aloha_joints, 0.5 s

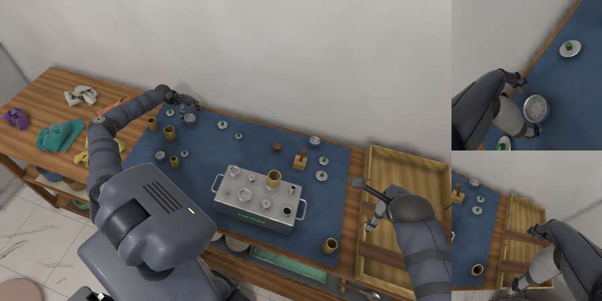R joints -14 127 26 113 101 -54 43, 509 -308 360, 0 0 -100, 100 0 0, 96, tips 15 -12 123, 21 106 124, 4 106 125, -13 107 122, -28 104 102. L joints 66 66 -77 61 94 -41 -13, 614 544 65, 0 0 -100, -100 6 0, 70, tips 15 -4 124, 24 -89 126, 6 -89 125, -10 -40 66, -22 -39 59. Torso joints 705. Base. Camera 33 -200 1029, 44 39 -81, 65 -76 -1
[1.151, 1.150, -1.337, 1.071, 1.633, -0.722, -0.222, 0.73, 0.015, -0.004, 0.124, 0.024, -0.089, 0.126, 0.006, -0.089, 0.125, -0.010, -0.040, 0.066, -0.022, -0.039, 0.059, -0.250, 2.221, 0.451, 1.971, 1.771, -0.934, 0.757, 1.00, 0.015, -0.012, 0.123, 0.021, 0.106, 0.124, 0.004, 0.106, 0.125, -0.013, 0.107, 0.122, -0.028, 0.104, 0.102, 0.705, 0.000, 0.000, 0.000]

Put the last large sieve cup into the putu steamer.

[1.107, 1.128, -1.332, 1.039, 1.651, -0.681, -0.249, 0.57, 0.015, -0.013, 0.124, 0.024, -0.084, 0.126, 0.006, -0.081, 0.125, -0.010, -0.040, 0.065, -0.021, -0.039, 0.059, -0.249, 2.220, 0.451, 1.971, 1.771, -0.934, 0.757, 1.00, 0.015, -0.012, 0.123, 0.021, 0.106, 0.124, 0.004, 0.106, 0.125, -0.013, 0.107, 0.122, -0.028, 0.104, 0.102, 0.705, 0.000, 0.000, 0.000]
